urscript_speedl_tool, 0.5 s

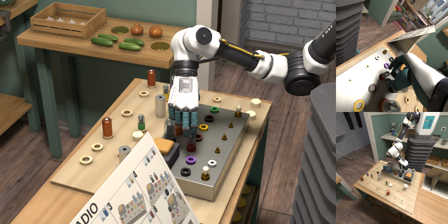R 58 753 1110, 2 100 -2, -9 -2 -100, 27, tips 15 26 124, 24 68 125, 6 68 125, -10 41 65, -21 39 59. Base. Camera 882, 0 53 85, 100 0 0

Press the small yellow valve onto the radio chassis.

speedl(in_tool([-0.042, -0.158, -0.086, 0.01, -0.02, 0.57]), a=5)
rq_move(183)
set_thumb([0.000, 0.000, 0.000])
set_index([0.000, 0.000, 0.000])
set_middle([0.000, 0.000, 0.000])
set_ring([0.000, -0.002, 0.001])
set_little([0.000, 0.000, 0.000])
set_base([0.000, 0.000, 0.000])
